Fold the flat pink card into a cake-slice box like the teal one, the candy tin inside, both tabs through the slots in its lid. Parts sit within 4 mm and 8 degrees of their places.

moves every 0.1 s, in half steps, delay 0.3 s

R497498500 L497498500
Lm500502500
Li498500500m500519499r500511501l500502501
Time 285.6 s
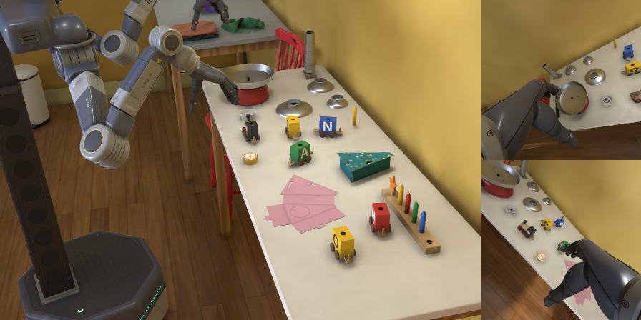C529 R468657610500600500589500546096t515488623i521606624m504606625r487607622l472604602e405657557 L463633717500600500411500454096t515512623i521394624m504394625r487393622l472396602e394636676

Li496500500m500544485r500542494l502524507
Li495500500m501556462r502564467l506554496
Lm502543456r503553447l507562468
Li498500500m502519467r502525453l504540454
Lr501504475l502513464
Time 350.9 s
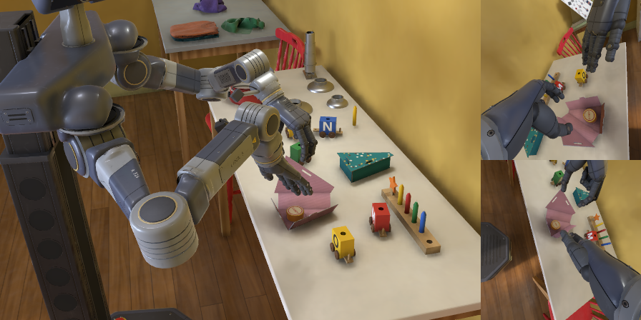C529 R503673507483596476554529579029t556604575i527644597m505651606r483645597l460623585e460628432 L520670561506599490423511563054t515488625i524419625m506419625r490460566l479461559e464657645

R544532498503466497500 L494510553488534492500
R544532498501464498500 L494512553488534492500
R542532497501466498500 L495516554489534491500
R535534499503470497500 L497522556489534491500
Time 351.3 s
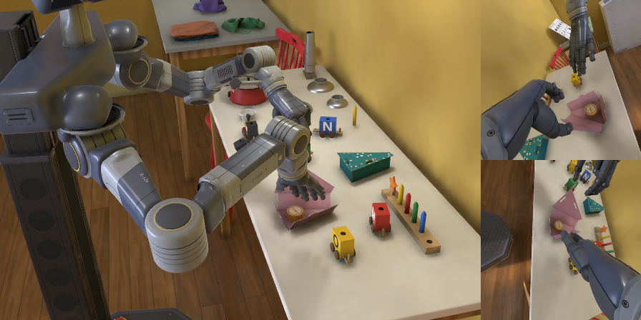C529 R514680506490596475532527591029t556604575i527644597m505651606r483645597l460623585e465633435 L519669571508598480443521579054t515488625i524419625m506419625r490460566l479461559e453662651

R527538502503476497500 L498528554489534491500
R515544507501484498500e514514517 L501542551489532491500
R502548510501492498500 L506556542491530492500
R495548512 L504558520494522495500e506506490
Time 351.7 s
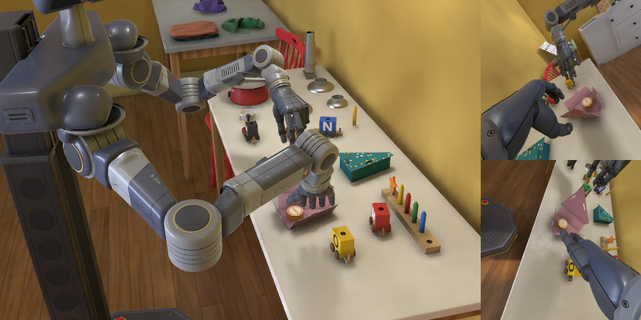C529 R524688506497597475509525596029t556604575i527644597m505651606r483645597l460623585e470638441 L519673583508595469467532589054t515488625i524419625m506419625r490460566l479461559e446668651

R492546512 L501550496497512497500e505506488
R491536511 L499536483e504508490
R493522505 L497522482501502498500e502508491
R495510503 L498508490
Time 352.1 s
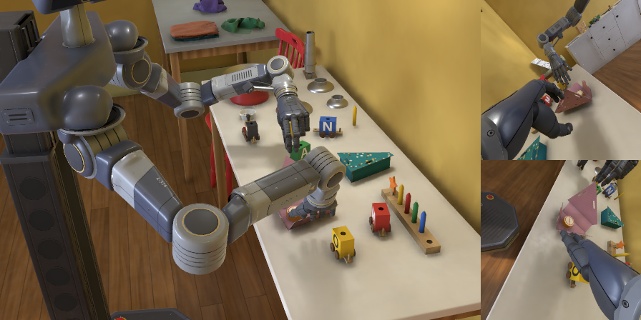C529 R526699508500597476501524597029t556604575i527644597m505651606r483645597l460623585e472643444 L520684591505592460488540591054t515488625i524419625m506419625r490460566l479461559e446671649

R497502500
hold
hold
hold
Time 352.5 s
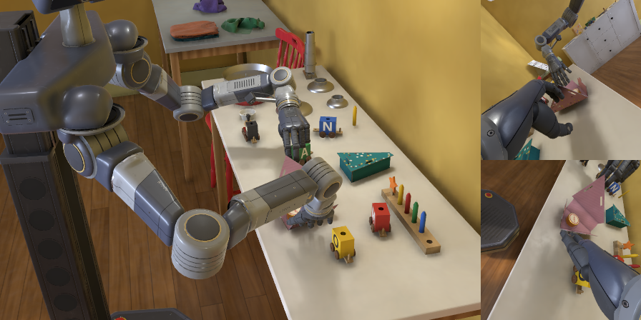C529 R525705510500597476501524597029t556604575i527644597m505651606r483645597l460623585e471646445 L520690588505591460490541591054t515488625i524419625m506419625r490460566l479461559e446672647

hold
R497496500
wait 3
R496500502 L497498495
R496500505498500499500 L496498489
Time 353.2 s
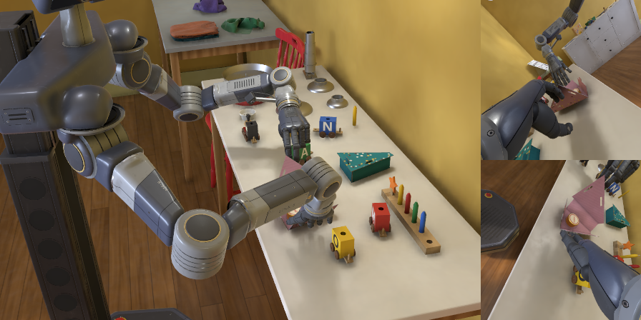C529 R525704510500597476501524597029t556604575i527644597m505651606r483645597l460623585e471645444 L520690588505591460490540591054t515488625i524419625m506419625r490460566l479461559e446672647

R493500508 L497496482499500502500
R492500509 L497494476
R492500509 L495494472
R493500508 L496496470500502500500
L498496469500504500500
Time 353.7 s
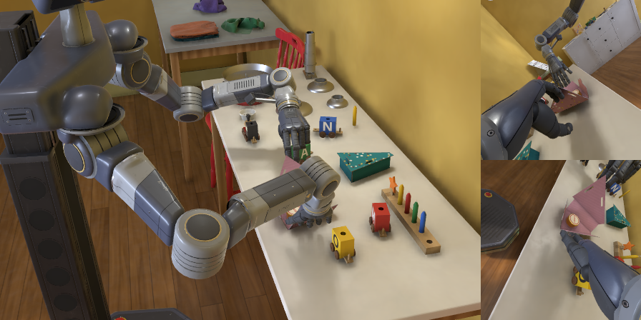C529 R524705511500597476502524597029t556604575i526644597m505651606r483645597l460623585e471645445 L519689586504591459490541591054t515488625i524419625m506419625r490460566l479461559e446673647

R497498503 L498496469500504500500
R497498503 L498498469500506500500
L496500470501506498500
R496500502 L499502470501506498500
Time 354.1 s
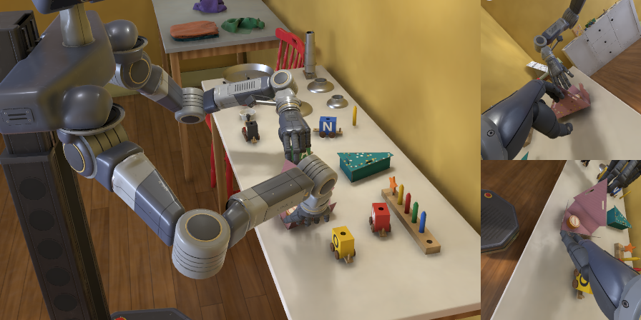C529 R523705512500597475502525597028t556604575i526644597m505651606r483645597l460623585e471646445 L519688579503591459491541591054t515488625i524419625m506419625r490460566l479461559e449673644

L499506470500506500500e518494492
L498508472500508500500e517494493
L498510472500508500500e515498489
L499510473498506499500e515500486
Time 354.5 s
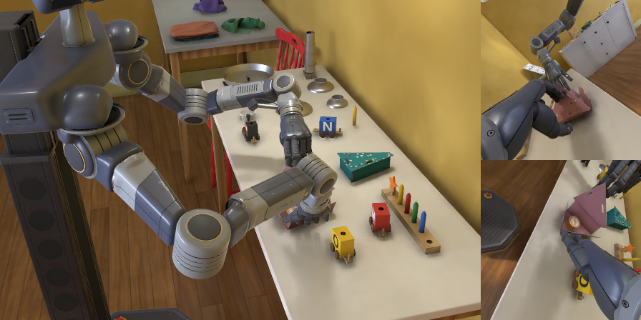C529 R523705513500597476501524597028t556604575i526644597m505651606r483645597l460623585e472646445 L519689573502592460495540591054t515488625i524419625m506419625r490460566l479461559e451673643

L498512475498506499500
L497514476500506500500
L498514477500506500500
L499512480500506500500
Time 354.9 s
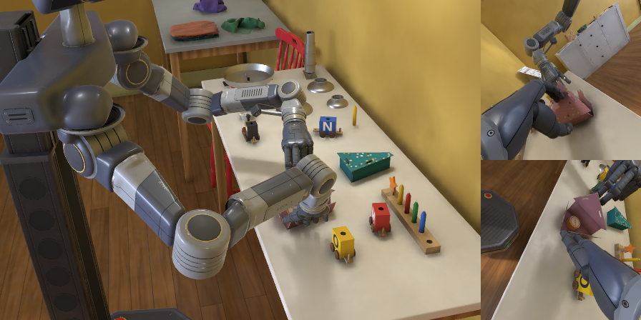C529 R523705513500597476502524597028t556604575i526644597m505651606r483645597l460623585e471646445 L519691567500591459500541591054t515488625i524419625m506419625r490460566l479461559e454672641

L500510482500504500500
L499510483500502500500i500499500
L497510485500502500500
L498508490
